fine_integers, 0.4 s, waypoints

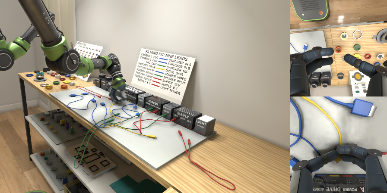R 578 -92 18, 0 0 -100, -12 99 0, 0, tips 0 -8 128, 12 5 127, -12 12 131. L 370 370 230, 0 0 -100, 18 98 0, 20, tips 0 19 130, 12 -18 131, -12 -18 131. Base. Camera -92 -966 447, 67 66 -33, 72 -69 7
57768,-9206,1790,-1883,31332,22,0,0,-843,12814,1151,477,12706,-1152,1203,13122,37043,37004,22958,-2790,-31259,17,2044,0,1948,12956,1152,-1805,13059,-1151,-1806,13059,0,0,0

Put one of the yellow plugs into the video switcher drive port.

57663,-9215,1417,-1884,31364,21,635,0,-1203,12819,1151,853,12774,-1152,1632,13125,37062,37019,22965,-2789,-31257,15,2068,0,1958,12905,1152,-1824,13010,-1151,-1824,13010,6,2,1
